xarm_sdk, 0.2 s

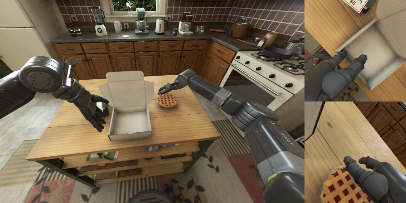R 646 -196 71, -4 -2 -100, 91 41 -5, 34, tips 68 88 86, 32 132 108, 5 141 114, -22 132 108, -47 111 95. L 418 91 242, 7 -88 -47, -12 -47 87, 49, tips 69 -88 87, 34 -146 93, 6 -157 98, -23 -148 93, -49 -121 85. Base. Camera 115 -11 553, 72 -10 -69, -13 -99 1
right.set_servo_cartesian([645.7, -196.2, 71.4, -177.1, 0.3, 114.0])
right.set_gripper_position(300)
right.move_thumb(68.3, 87.7, 86.3)
right.move_index(32.1, 131.9, 107.7)
right.move_middle(5.5, 141.2, 114.1)
right.move_ring(-21.5, 132.4, 108.5)
right.move_little(-46.6, 111.4, 94.7)
left.set_servo_cartesian([417.9, 91.1, 242.4, 118.1, -8.1, 0.0])
left.set_gripper_position(431)
left.move_thumb(68.7, -87.7, 86.7)
left.move_index(34.3, -145.9, 93.5)
left.move_middle(5.7, -156.8, 97.9)
left.move_ring(-22.7, -147.9, 93.5)
left.move_little(-48.9, -121.5, 85.0)
base.move(0.0, 0.0, 0.0)

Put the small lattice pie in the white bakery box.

right.set_servo_cartesian([647.7, -195.2, 69.9, -177.1, 0.3, 114.0])
right.set_gripper_position(301)
right.move_thumb(68.6, 87.5, 86.3)
right.move_index(32.5, 132.1, 108.5)
right.move_ring(-20.9, 131.9, 109.3)
right.move_little(-46.7, 111.5, 94.5)
left.set_servo_cartesian([418.3, 91.0, 242.2, 118.0, -8.1, 0.0])
left.move_thumb(68.1, -87.3, 87.5)
left.move_index(34.4, -146.0, 93.7)
left.move_ring(-22.6, -148.0, 93.4)
left.move_little(-49.5, -123.6, 81.6)
